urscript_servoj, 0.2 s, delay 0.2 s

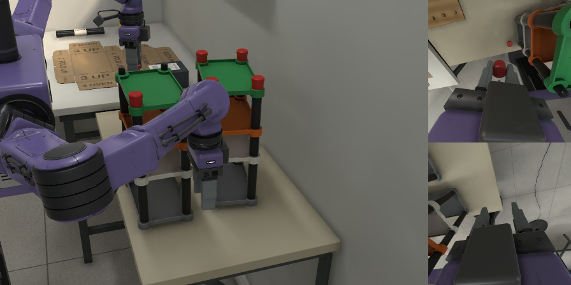R joints 145 73 41 126 71 104 -165, 401 -300 221, 0 0 -100, -5 -100 0, 52. L joints 154 60 52 127 -21 -109 66, 365 222 319, 0 0 -100, -43 -90 0, 30. Torso joints 708. Base. Camera 137 -1114 821, 29 83 -49, 95 -32 1
servoj([2.5348, 1.2805, 0.7185, 2.1933, 1.2437, 1.8219, -2.8713]) # right
rq_move(115) # right
servoj([2.6794, 1.0545, 0.9042, 2.2198, -0.3713, -1.9111, 1.1558]) # left
rq_move(173) # left
set_torso([0.708])
set_base([0.000, 0.000, 0.0000])

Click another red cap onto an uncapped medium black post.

servoj([2.5333, 1.2817, 0.7178, 2.1932, 1.2435, 1.8197, -2.8711]) # right
servoj([2.6620, 0.6880, 1.0647, 1.9470, -0.1314, -1.9039, 1.2026]) # left
rq_move(255) # left
set_base([0.000, 0.000, 0.0001])
